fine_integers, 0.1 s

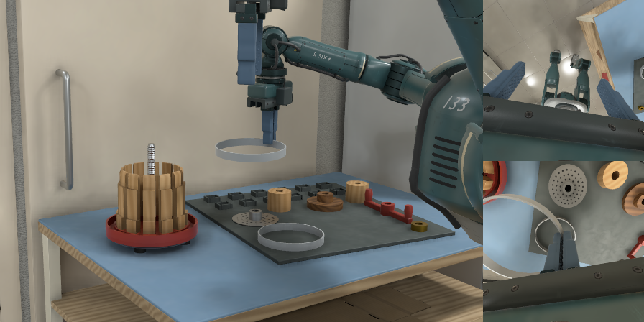R 399 -488 209, -1 -1 -100, -49 -87 1, 2. L 397 125 415, 0 0 -100, 0 -100 0, 110. Base. Camera 326 1071 508, 8 -97 -22, -100 -9 2
39911,-48841,20859,30294,-7865,-81,204,39719,12482,41482,-31413,-4,-19,11000,0,0,0

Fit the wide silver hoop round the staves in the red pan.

43973,-46553,22559,28508,-12935,-53,0,39740,12507,41469,-31422,-4,-7,11000,-4,0,-3
